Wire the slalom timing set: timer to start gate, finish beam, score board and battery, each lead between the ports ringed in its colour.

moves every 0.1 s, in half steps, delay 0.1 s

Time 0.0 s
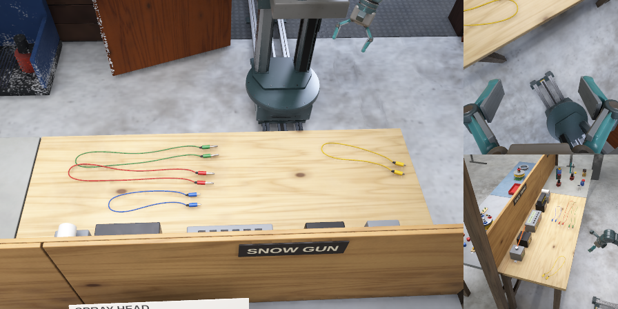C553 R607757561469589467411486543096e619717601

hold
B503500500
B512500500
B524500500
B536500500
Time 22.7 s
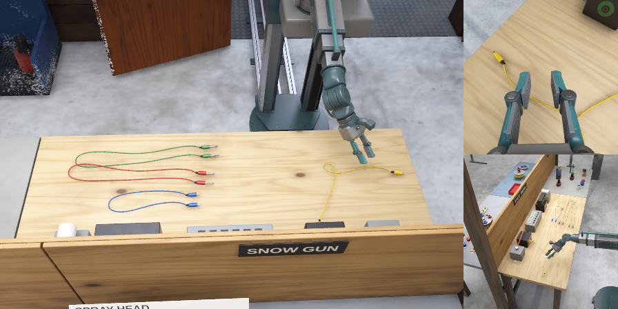C553 R620803475551567446425502433028e592761531

R581532541498462501500
R561526529498472501500
R536518517498482501500
R518508508
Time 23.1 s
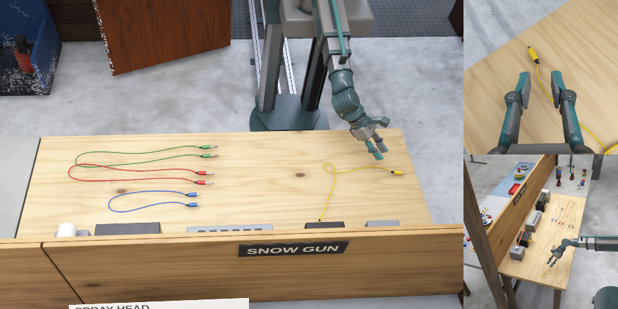C553 R636809484562567459445500416028e599765532

hold
hold
hold
R508506493502492499500
R518514485502484499500
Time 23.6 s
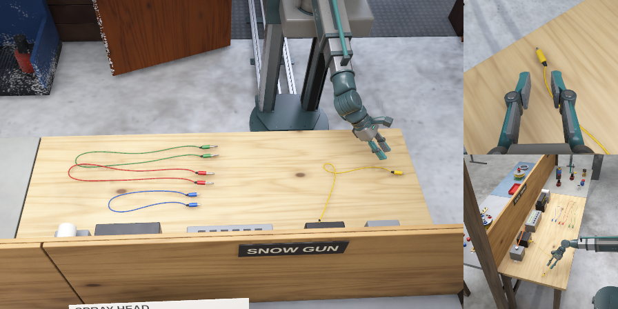C553 R639810485564567461449500414028e600766531

R532522476500474500500
R541526472500468500500
R544526469500464500500
R544528469500462500500
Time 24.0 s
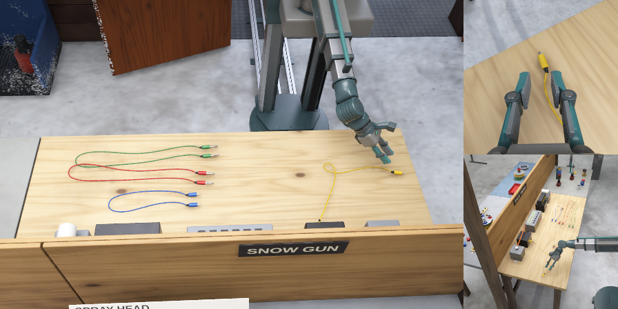C553 R642812483567567468457500410028e602769524

R542534470500464500500
R539540473500466500500
R527546482500476500500
R515544488500486500500
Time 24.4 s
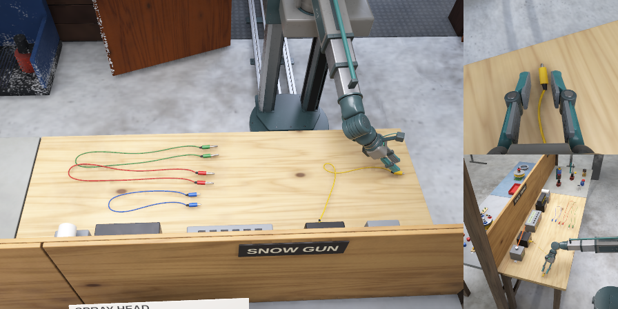C553 R649817478572567482476500403028e606774510

R507532495
hold
R500506500
hold
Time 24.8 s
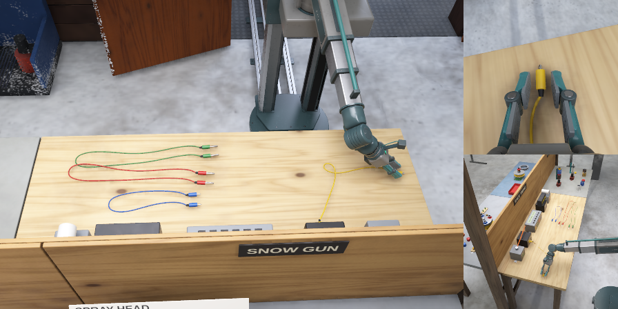C553 R652824476574567489485500401028e607779506

R498500501500500500472
R500500500
hold
hold
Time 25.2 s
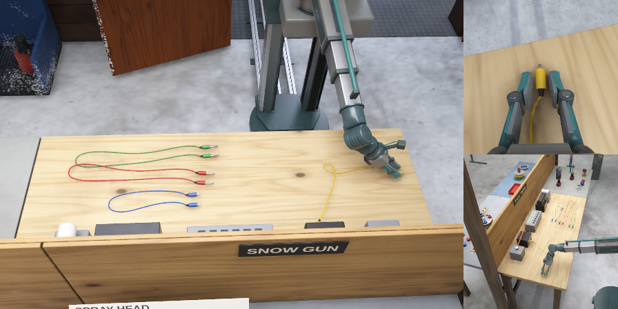C553 R652824476574567489485500401019e607779506

hold
hold
hold
hold
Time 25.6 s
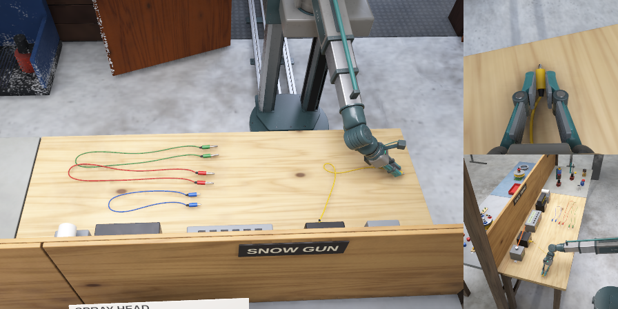C553 R652824476574567489485500401013e607779506

R496478499
R485456495500504500500
R456442484500514500500
R421444471500526500500
R392454460498538501500
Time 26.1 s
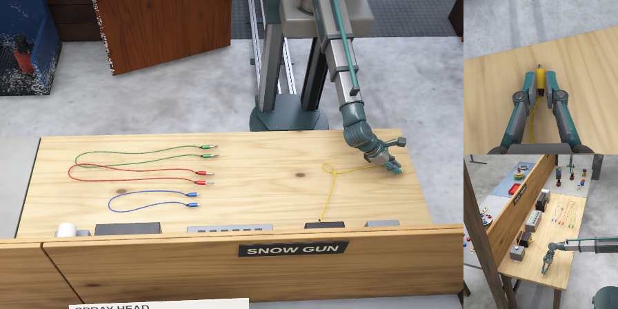C553 R651820475573567488484500401013e605774506

R375462454498544501500
R368470452498546501500
R365474451498546501500
R363478450498546501500
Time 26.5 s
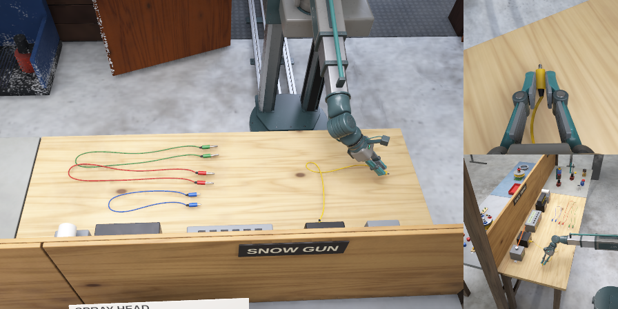C553 R631812468568567471461499408013e592768509

R363480450499548503500
R363484450499548503500
R363486450499548503500
R361490450497548503500
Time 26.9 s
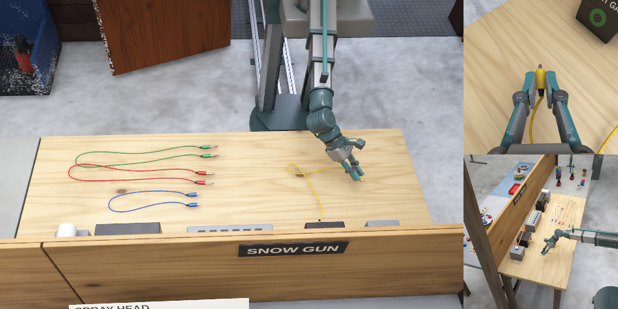C553 R608808460558567453438499421013e578765510

R361492450497548503500
R362496452499548503500
R362498452498548501500
R362500452499548503500
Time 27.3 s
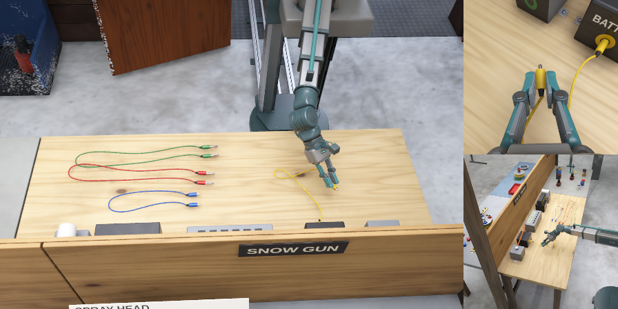C553 R585807451542567439420497441013e566764510

R359502451499548503500
R361506450499546503500
R362508452499546503500
R364512453499546503500
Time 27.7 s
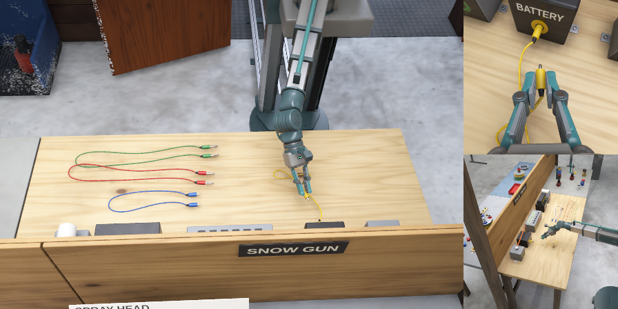C553 R562807443524567430407496464013e555765507

R372512457499544503500
R393512464499538503500
R420508472501528502500
R453506483501518502500
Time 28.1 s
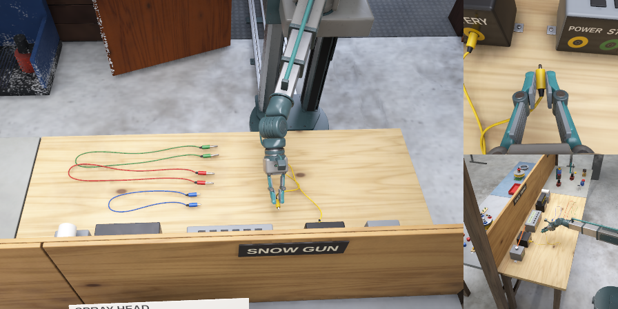C553 R541809436506567426401495488013e545767502

hold
hold
R500500500500500500500
hold
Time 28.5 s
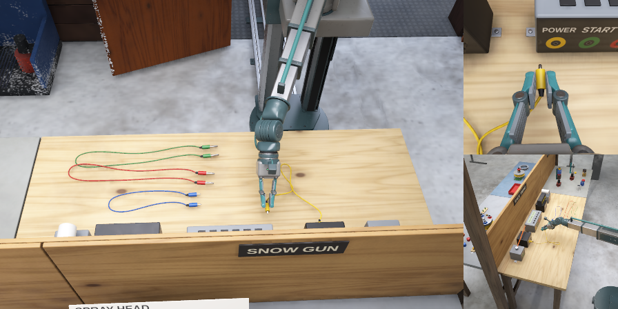C553 R535810434499567426400494496013e543767500

hold
hold
R489510487
R475520473
R463530456500502500500
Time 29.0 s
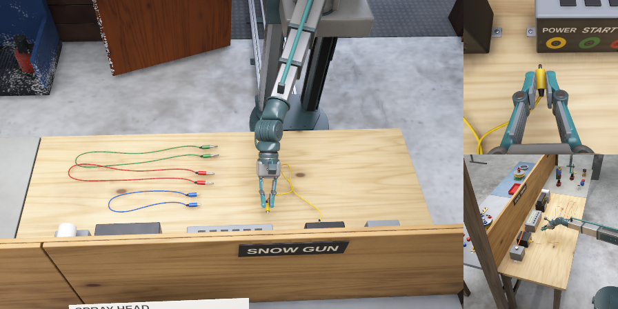C553 R535810434500567426400495496013e543767499

R460534448
R469526449
R482516456
R493506464
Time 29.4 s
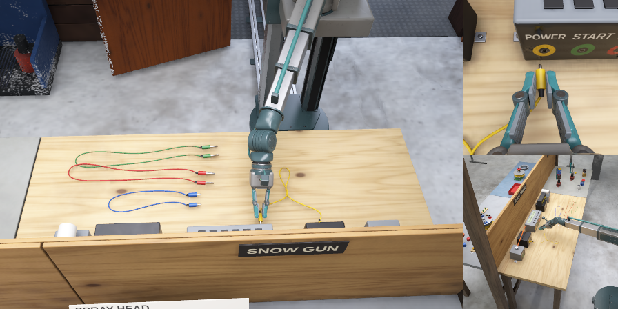C553 R530815427499567426400495496013e538772491

R498502471
R501500472
R501500472
R502500470
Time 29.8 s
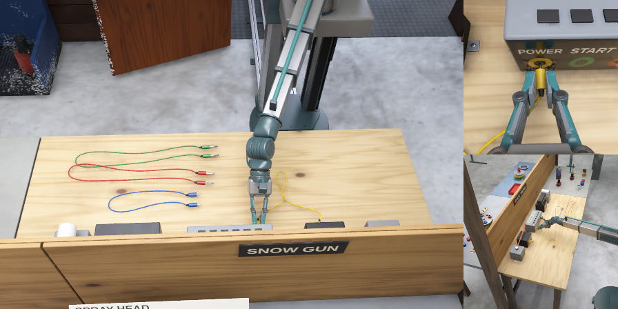C553 R528816421499567426400495496013e537773486

R501500468
R502500470
R501500478
R500500487
